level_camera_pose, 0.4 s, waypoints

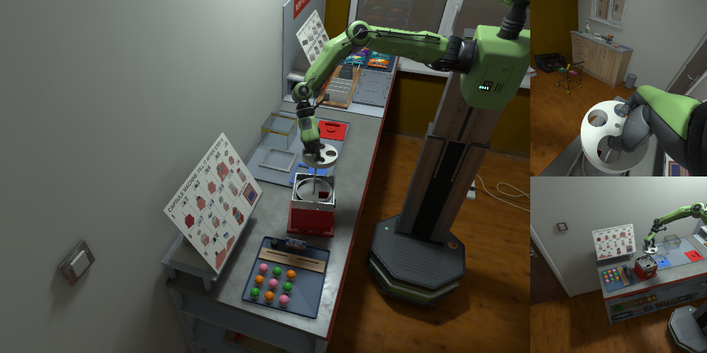R 177 857 1064, 31 95 -9, -13 -5 -99, 23, tips 16 22 124, 15 74 125, 6 45 63, -10 43 55. Base. Camera 1210, -1 67 74, 100 2 0
R544714516531595491487495401023t500500500i500500500m500500500r500500500 B500500500

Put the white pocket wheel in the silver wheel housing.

R542715517529595491486495401008t501514497i502487497
